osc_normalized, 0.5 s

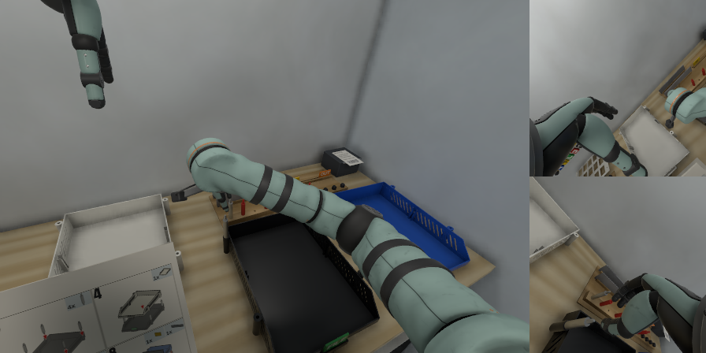R 592 -174 166, -1 -20 -98, 96 -26 5, 30, tips 13 18 104, 18 61 105, 3 61 105. L 467 -2 479, 0 0 -100, -100 0 0, 81, tips 13 10 103, 18 -89 104, 3 -90 105. Base. Head -26 26. Camera 153 -41 551, 73 -39 -56, -44 -90 6

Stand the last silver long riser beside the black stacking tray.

[0.440, -0.206, -0.195, -0.025, 0.061, 0.331, 0.26, 0.000, 0.000, 0.000, 0.000, 0.000, 0.000, 0.000, 0.000, 0.000, 0.001, -0.002, 0.000, 0.000, 0.000, 0.000, -1.00, 0.000, 0.000, 0.000, 0.000, 0.000, 0.000, 0.000, 0.000, 0.000, 0.000, 0.000, 0.000, 0.000, 0.000]
